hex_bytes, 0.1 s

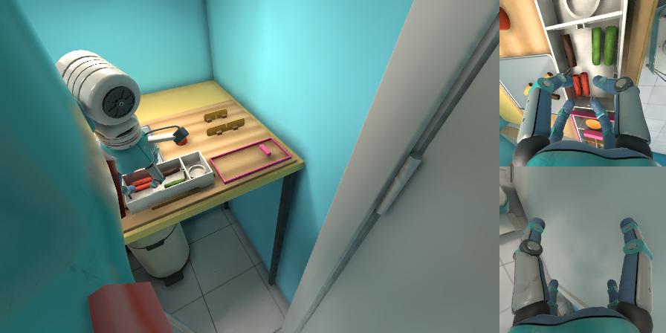R 316 548 -297, 47 66 58, 86 -20 -48, 126, tips 0 -73 123, 72 0 123, 0 72 123, -72 0 123. L -218 323 315, -16 96 23, 90 24 -37, 43, tips 0 29 124, 27 0 123, 0 -27 124, -28 0 123. Base. Head 52 43. Camera 1237, 0 68 73, 100 0 0

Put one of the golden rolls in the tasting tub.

80080080080080080000080080080080080080080080080080080080080B7ED7DF83D7B073E78E800800800800800800800800800800800800800800800800800
